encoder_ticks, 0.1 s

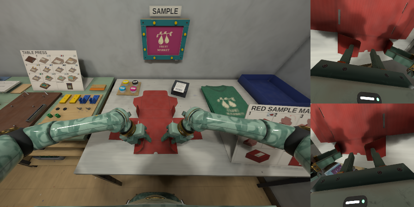R joints 62 42 -82 119 88 -74 94, 368 -66 868, 0 45 -89, -1 -89 -45, 50. L joints 60 40 -80 118 86 -78 97, 367 56 863, 0 -43 -90, 0 -90 43, 50. Torso joints 338. Base. Head 0 47. Camera 146 0 1375, 68 0 -73, 0 -100 0
2748,2530,1119,3402,3046,1205,3123,50,2728,2498,1135,3392,3032,1165,3150,50,338,0,0,2048,2047,2580

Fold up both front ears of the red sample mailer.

2849,2552,1093,3435,3144,1073,3203,65,2829,2521,1110,3426,3136,1038,3229,65,339,0,0,2048,2046,2579
